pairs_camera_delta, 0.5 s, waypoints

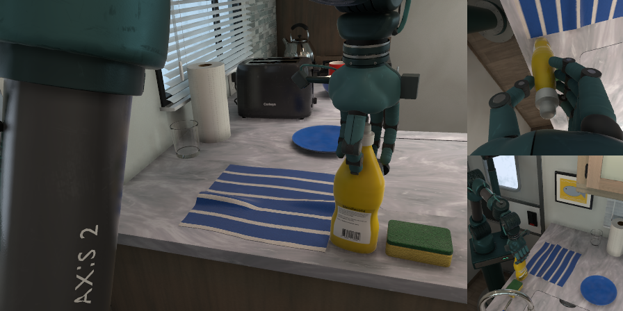R 198 0 558, 11 88 45, 52 -44 73, 30, tips 0 -25 144, 35 13 144, 12 22 147, -12 23 147, -35 13 144. Camera 1331, -8 -91 -41

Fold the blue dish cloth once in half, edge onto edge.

position x=+0 y=+2 z=+1 grip=+11 thumb thumb_x=+0 thumb_y=-7 thumb_z=+0 index index_x=+0 index_y=+9 index_z=+1 middle middle_x=+0 middle_y=+8 middle_z=+0 ring ring_x=+0 ring_y=+7 ring_z=+0 little little_x=+0 little_y=+9 little_z=+1
